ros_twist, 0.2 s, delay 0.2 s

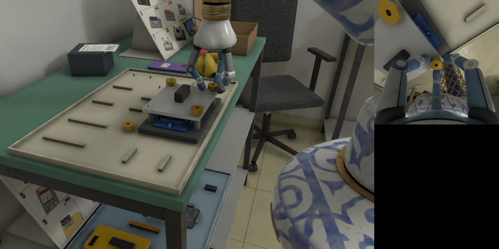R 323 -301 933, 0 0 -100, -99 -16 0, 33, tips 0 -25 147, 21 12 147, -21 12 146. Base. Camera 326 355 1208, 8 -86 -51, -100 -9 -1

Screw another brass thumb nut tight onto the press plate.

twist: {linear: {x: 0.001, y: 0.000, z: 0.001}, angular: {x: 0.00, y: 0.00, z: 2.07}}
gripper: {position: 0.033}
thumb: {thumb_x: 0.000, thumb_y: 0.000, thumb_z: 0.000}
index: {index_x: 0.000, index_y: 0.000, index_z: 0.000}
middle: {middle_x: 0.000, middle_y: 0.000, middle_z: 0.000}
cmd_vel: {linear: {x: 0.000, y: 0.000}, angular: {z: 0.00}}
